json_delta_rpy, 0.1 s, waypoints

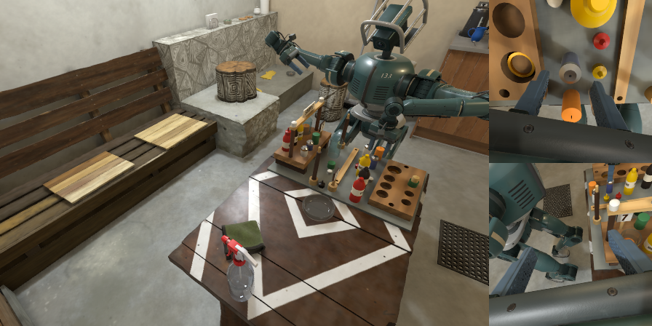R 325 -257 340, -25 79 -57, 95 30 0, 92. L 377 207 108, -1 0 -100, -8 -100 0, 54. Base. Camera 1406 485 784, -52 -58 -63, -73 68 -3

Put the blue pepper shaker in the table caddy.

{"right": {"position": {"x": 0.4, "y": 0.9, "z": -0.8}, "rotation": {"roll": 0.1, "pitch": 0.3, "yaw": -0.2}}, "left": {"position": {"x": 1.0, "y": 0.8, "z": -32.8}, "rotation": {"roll": -0.1, "pitch": -0.3, "yaw": 0.4}}, "base": {"forward": 0.0, "left": 0.2, "turn_left": 0.0}}
